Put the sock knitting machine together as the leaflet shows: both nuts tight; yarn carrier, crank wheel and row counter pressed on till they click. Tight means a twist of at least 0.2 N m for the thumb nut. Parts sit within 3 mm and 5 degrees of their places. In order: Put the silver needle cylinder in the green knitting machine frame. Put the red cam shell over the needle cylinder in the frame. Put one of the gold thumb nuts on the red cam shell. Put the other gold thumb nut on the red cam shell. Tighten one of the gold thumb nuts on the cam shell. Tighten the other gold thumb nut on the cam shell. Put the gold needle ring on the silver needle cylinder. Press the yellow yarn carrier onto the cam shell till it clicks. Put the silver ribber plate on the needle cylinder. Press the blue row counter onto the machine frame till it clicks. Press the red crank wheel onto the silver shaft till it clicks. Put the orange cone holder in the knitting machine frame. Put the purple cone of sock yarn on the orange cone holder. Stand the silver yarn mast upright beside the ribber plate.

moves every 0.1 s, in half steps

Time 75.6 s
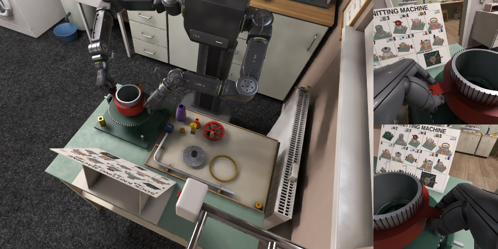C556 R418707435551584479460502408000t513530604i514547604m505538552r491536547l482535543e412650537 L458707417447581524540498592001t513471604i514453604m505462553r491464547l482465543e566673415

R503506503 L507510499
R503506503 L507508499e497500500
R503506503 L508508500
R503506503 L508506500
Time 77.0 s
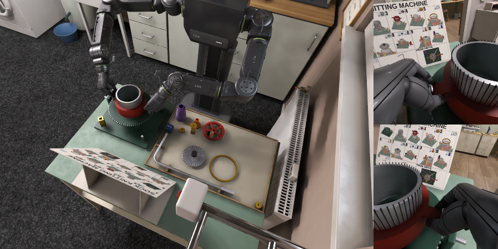C556 R418711435551584480460502408000t514530604i514547604m505538552r491536547l482535543e412652537 L458711417447581524540498592001t513471604i514453604m505462553r491464547l482465543e566675416

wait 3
R504498502t502513495i502488495 L506498500501500499500t503485495i502511496
Rt500503499i500497499 Lt501496499i501503499
Rt500499500i500501500 Lt500501500i500499500
Rt500499500i500501500 Lt500501500i500499500
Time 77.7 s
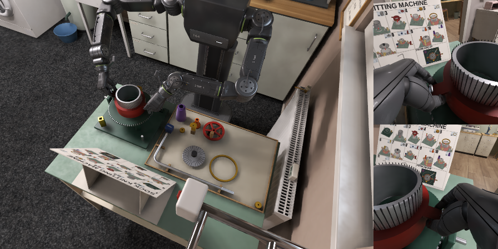C556 R418711435551584479460501408002t513529604i513549605m505538552r491536547l482535543e412652536 L458711417448582525540498592003t513472604i514450605m505462553r491464547l482465543e566675416

Rt500499500i500501500 Lt500501500i499499500
Rt500498500i500501500 Lt500502500i499499500
Rt501492500i500507500m500500502r500500501l500500501 Lt500507500i500493500m500500502r500500501l500500501
R504498502t500486500i500515500m500499506r500497503l500500503 Lt500513500i500485500m500502504r500502505l501503503
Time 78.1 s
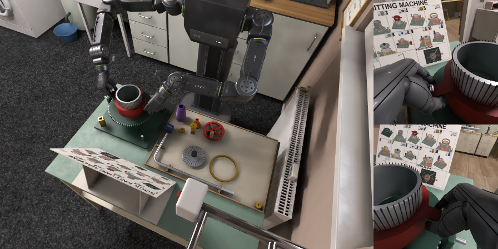C556 R418711435551584479460501408010t513523604i513554605m505538553r491536547l481535543e412652536 L458710417447581525540498592010t513477604i513445605m506462554r491464547l482465543e566675416

Ri500515500r500498505l500499503 Lm500501507r500501504l500501503
Ri499508500m500499509r500499503l501498505 Lr500502504l500501505
Rm500501507r500500502l501498503 Li500498500m500500505r500500504l500501504
Rm500501508r500500502l501499502 Lm499499506r500500504l501501503
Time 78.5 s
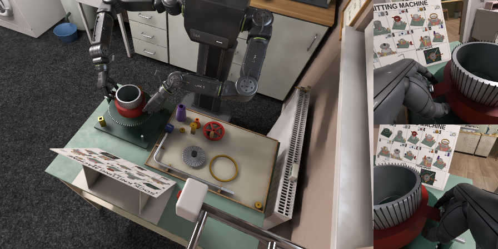C556 R418711435551584479460501409025t513514604i512566605m505537560r491534552l482533548e412652537 L458710417447582524540498592024t513486604i513434605m506464560r492466553l482467549e566674416

Rm500501507l500500501 Lm499499507
Rm500501508r500500502l500500502 L503502500m499498507l500500501
Rr500500502 Lr500500501l500500501
Lm500498504
Rr500500501
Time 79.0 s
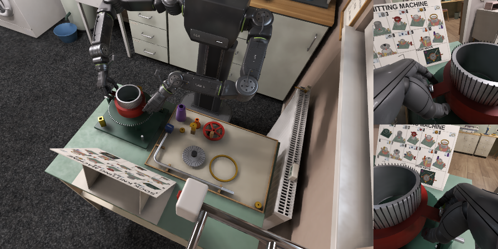C556 R417710435551584478459501409025t513513604i512565605m505536563r492533555l482533550e412652537 L458710418447582524539498592025t513487604i513435605m505463564r492466556l482467550e566674416

Rr500500501
Rm499502505 Lm500499502
hold
R507498496 L503500497m501499502
R506484497m500502504 L507486496m501499501
R500466500 L512468495
R497446503 L517448495m500500499
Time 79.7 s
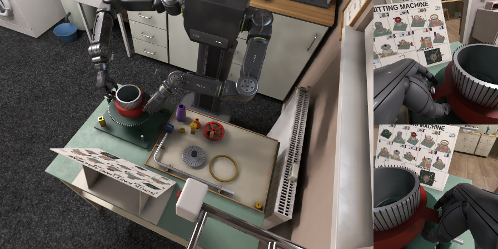C556 R417710435551583479460501409025t513513604i512566605m505536565r492533555l482533550e412651537 L458709417448582524539498592025t513487604i513435605m506463565r492466556l482467550e567674415

R493436507m500502501 L520438495m500501498
R490436509m500501499 L519438497m500501497
R488446508m500500497 L513448496e509470486
R491466505m500499498 L510468496
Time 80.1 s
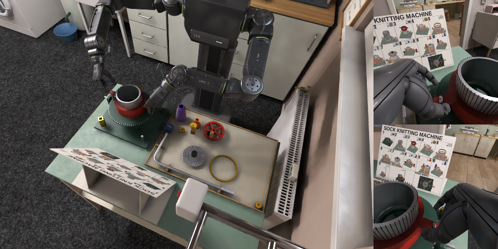C556 R415698436551584479460501408026t513513604i512566605m505538565r492533555l482533550e413648540 L462698416447581524539498592025t513487604i513435605m506464563r492466556l482467550e569669413

Rm500499498
hold
Rm500499498
L501498501
hold
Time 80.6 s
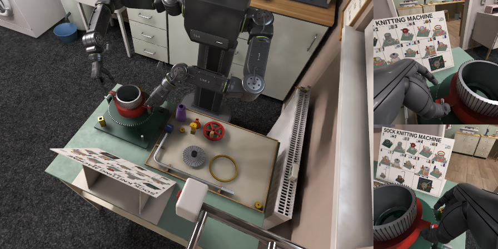C556 R415697436551584479460502408025t513513604i512565605m505537563r492533555l482533550e413648540 L462696415447581525539498592025t513487604i513435605m506464562r492466556l482467550e569667412

hold
R506500500
R507502499 L501498499
hold
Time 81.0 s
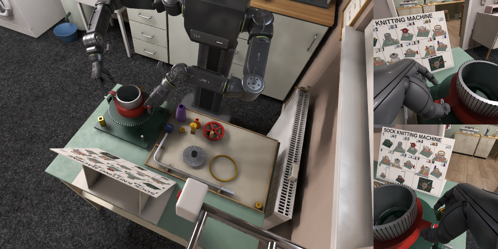C556 R415697436551584479460501408025t513513604i512565605m505537562r492533555l482533550e413648540 L462696415447581525539498592025t513487604i513435605m506464562r492466556l482467550e569667412

R506500500
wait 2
L503500503
Rt500499501i501502501m500500501
Rt500493501i502508501m500501511
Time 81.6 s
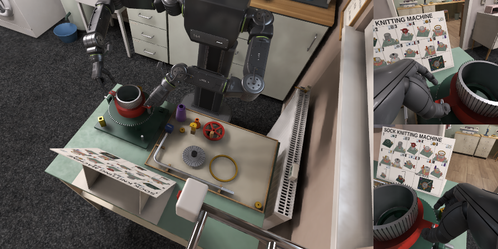C556 R415697436551584479460502408027t513512604i513567605m505536563r492533555l482533550e413648540 L462697415447581525539498592025t513487604i513435605m506464562r492466556l482467550e569667412

Rt500485501i504514501m499514531
Rt500480499i505519499m499534539
Rt500483498i505513499m500545529
Ri504509498m501537511
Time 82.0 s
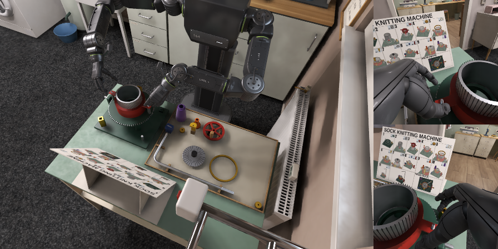C556 R415697436551584479460502408076t513492604i519587605m504574605r492533555l482533550e413648540 L462697415447581525539498592025t513487604i513435605m506464562r492466556l482467550e569668412

Rm501523502
Rm501511500
hold
Ri500498501m500501500
R507480499t500505501i500491501m500494499 L519494491500502503500
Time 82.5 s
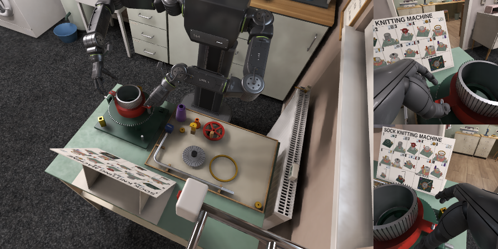C556 R415697436551584479460502408081t513490603i520589604m505590606r492533555l482533550e413648540 L462697415447581525539498592025t513487604i513435605m506464562r492466556l482467550e569668412

R514450498t500511501i500485501m500488500 L543488476501504504500
R539428489500494503500t500513501i500488500m500488500 L572480458502508509500
R570424476503484506500t500512500i500490500m500488500 L594474446504512513500e612482486
R599442463501474510500t500512500i500489500m500488500 L606468438506516516500
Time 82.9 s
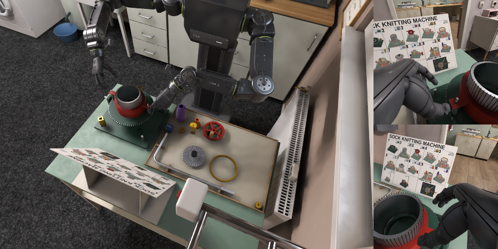C556 R419689435550584480461501408062t513501605i520574605m505578605r492533555l482533550e412647539 L469695411446580527542498591025t513487604i513435605m506464562r492466556l482467550e581667410

R615466457502466511500t500511500i500495500m500489500 L609464435508518517500
R624490454501462513500t500505500i500496500m500495500 L609462435509520516500
R626508454501460513500t500504500i500498500m500497500e497524411 L609462435509520516500
R626522454499460514500t500503500i500496500e501526407 L609460435509520516500
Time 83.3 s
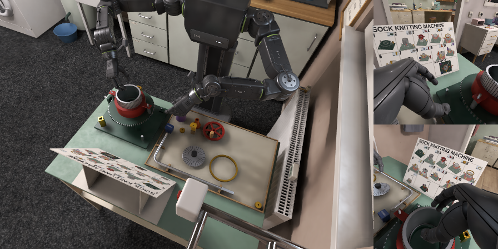C556 R438684428547588491480500402042t513512605i520567606m505566605r492533555l482533550e411650527 L487689400442573536552499586025t513487604i513435605m506464562r492466556l482467550e603661411

R625530456499460514500t500511498i499493499m500494498r500501498l500500498e505526405 L610458434511518517500
R623536457499462514500t500502500i500498500m500498500r500501500l501500500 L607458434511518517500
R622542458498462513500t500498500i500502500m500501500r500500501 L606460435512518516500
R619548458498462513500m500502501l500500501 L597466440511518515500
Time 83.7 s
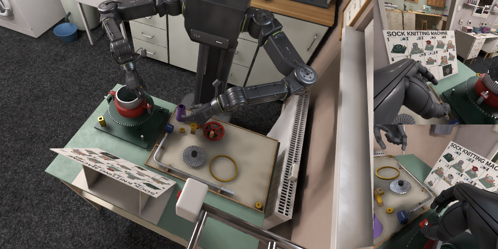C556 R461691419539592503506500400034t513517604i520563605m505563605r492534555l482533550e413655511 L508681387440564548562499579025t513487604i513435605m506464562r492466556l482467550e618658415

R616556458498464513500 L588470448509516513500
R612560459495466513500 L574476456507512510500
R609566462495466513500e546538408 L562482464505508506500
R602574466494468511500e552538414 L543490476
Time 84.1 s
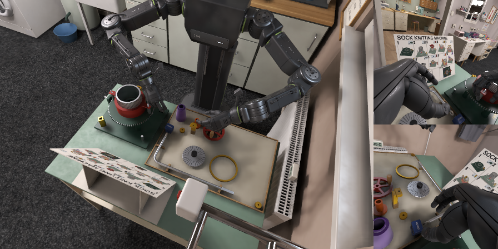C556 R478700412532594508525500403038t513514604i520565605m505564605r492534556l482533550e419662494 L520677380440558555567500574025t513487604i513435605m506464562r492466556l482467550e622660418

R596584468495470510500e557540420 L523494490
R586592472497476508500e558544433 L507496499500502500500
R572598477497482506500 L501498501
R553596484496488504500
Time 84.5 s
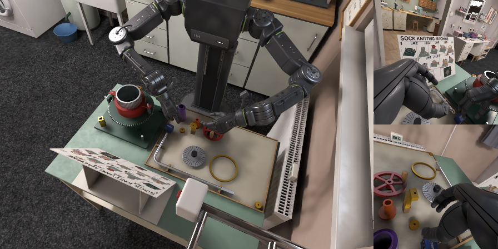C556 R496716406524596512543501410038t513514604i520565605m505564605r492534556l482533550e429669481 L525676377440557556568499573025t513487604i513435605m506464562r492466556l482467550e623659418

R534588490497494503500
R517576495
R507566499
R503548500
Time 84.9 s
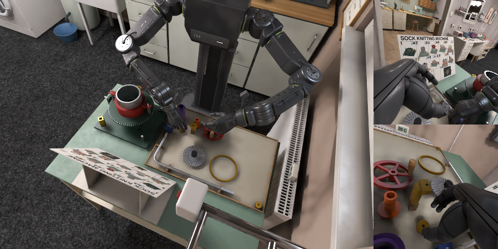C556 R501730405523597512546500411038t513514604i520565605m505564605r492534556l482533550e435676479 L525676377440557556568499573025t513487604i513435605m506464562r492466556l482467550e623659418

R501528501
hold
hold
hold
hold
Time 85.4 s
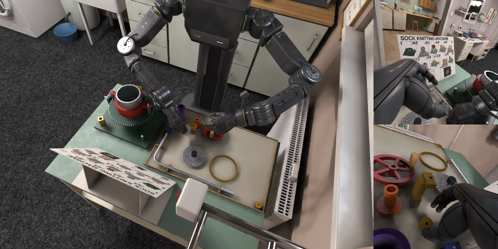C556 R501734404523597512545500411038t513514604i520565605m505564605r492534556l482533550e436678479 L525676377440557556568499573025t513487604i513435605m506464562r492466556l482467550e623659418

hold
R497498503
L498500504
R497498503
R497498503
L497498503
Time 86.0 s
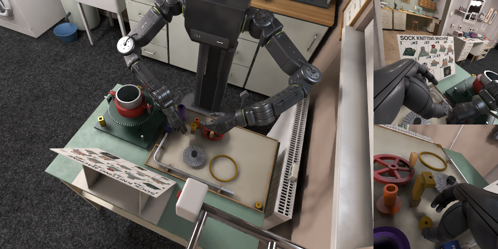C556 R501734404523597512545500411038t513514604i520565605m505564605r492534556l482533550e435678479 L524676377440557556568499573025t513487604i513435605m506464562r492466556l482467550e623659418

hold
hold
R503514503 L500498503
R504528502
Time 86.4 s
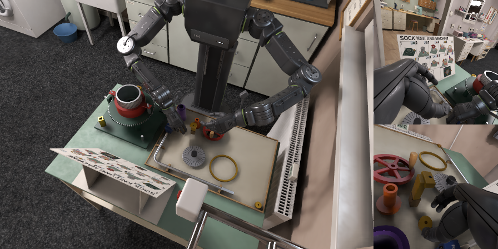C556 R501734404523597512545500411038t513514604i520565605m505564605r492534556l482533550e436678479 L524676377440557556568499573025t513487604i513435605m506464562r492466556l482467550e623659418

R506538503
R503534503
R501524504
hold
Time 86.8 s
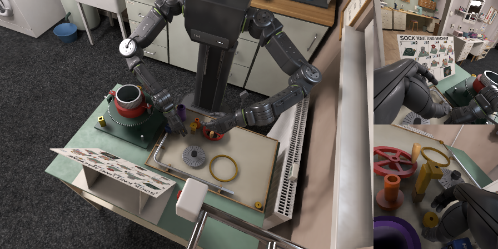C556 R501741405523597512545500411038t513514604i520565605m505564605r492534556l482533550e438681479 L524676377440557556568499573025t513487604i513435605m506464562r492466556l482467550e623659418

hold
hold
hold
R499498501t500506500i500495500m500495500
hold
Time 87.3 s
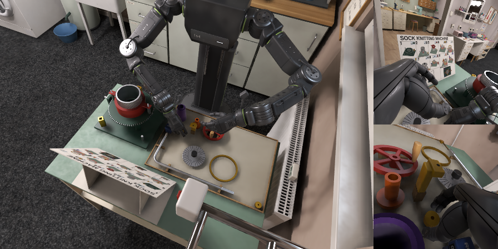C556 R501741405523597512545500411033t513517604i520562605m505562605r492534556l482533550e438681479 L524676377440557556568499573025t513487604i513435605m506464562r492466556l482467550e623659418

Ri500495500m500495500
Rt500504500i500495500m500495500
Rt500504500i500495500m500495500
Ri500495500m500495500
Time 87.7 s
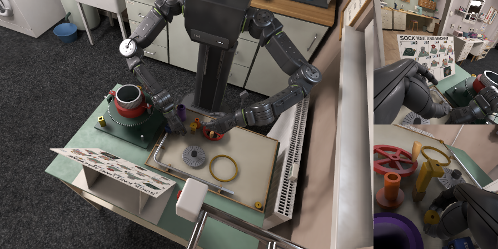C556 R501741405523597512545500411023t513521605i520556605m505556606r492534556l482533550e438681479 L524676377440557556568499573025t513487604i513435605m506464562r492466556l482467550e623659418

Rt500499500i500495500m500495500
Rt500503499i500499499m500498499
Rt501511498i499496499m500496498r500500498l501500498
Rt501519495i499494498m500494497
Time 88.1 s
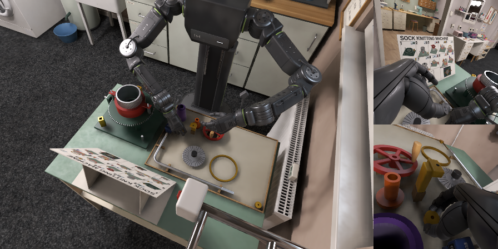C556 R501741405523597512545500411021t513522604i520555605m505555605r492534555l482533549e438681479 L524676377440557556568499573025t513487604i513435605m506464562r492466556l482467550e623659418

Rt501519495i499492498m500492497r500500497l501500498
Rt501518494i499490497m500491496l501500498
Rt501515496i499492498m500492497r500500498
Rt501512497i499493498m500493498r500500498l500500498
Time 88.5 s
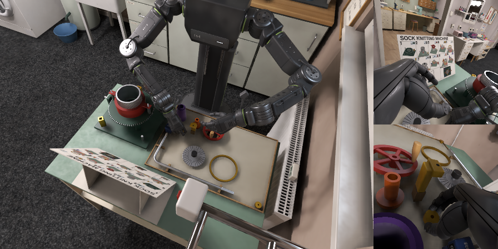C556 R501741405523597512545500411019t513523604i520555605m506554605r492533552l483533547e438681479 L524676377440557556568499573025t513487604i513435605m506464562r492466556l482467550e623659418

Rr500500498l500500498
Rr500500498l500500498
Rr500500498l500500498
hold
R500488503
R500470503r500501498l500501499
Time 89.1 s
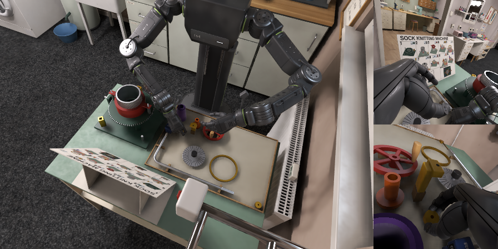C556 R501741405523597512545500411020t513522604i520555605m506554606r492533549l482533544e438681479 L524676377440557556568499573025t513487604i513435605m506464562r492466556l482467550e623659418

R497450503e483474496
R494436505e479468498
R487424507e473460500
R477414510501502499500t502514496m499493497r500501499l500501499
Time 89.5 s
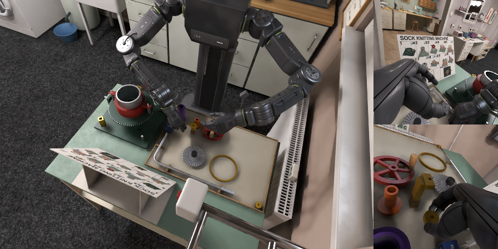C556 R501733405523597511545500411020t513522604i520555605m506554606r492534548l482534543e434676479 L524676377440557556568499573025t513487604i513435605m506464562r492466556l482467550e623660418

R464402514501506499500t502516496i499492498m499492497
R448394521501510499500t502517494i499491497m499492496
R432392527500514500500t502518494m500492496r499501500
R420396531500518500500
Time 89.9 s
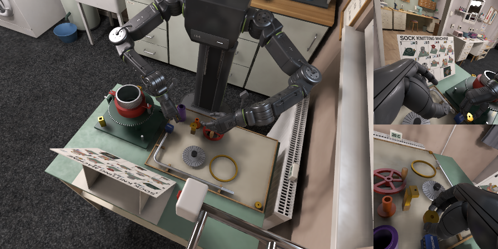C556 R492714408524597510540500408019t514523604i521554605m505554605r492535547l482535543e426668484 L524676377440557556568499573025t513487604i513435605m506464562r492466556l482467550e623660418

R409402535500520500500m500492497
R404408537501522499500
R399414538501524499500
R395418540500526500500e460450578
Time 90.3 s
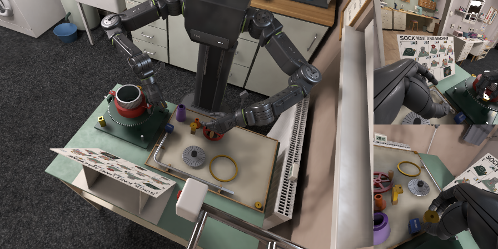C556 R477698413525597507528500404019t514523604i521555605m505554605r491536547l482535543e418659496 L524676377440557556568499573025t513487604i513435605m506464562r492466556l482467550e623660418

R392424540500526500500e466454581
R389428542500528500500e473456580
R386436542501528499500e478462580
R382440543503530500500
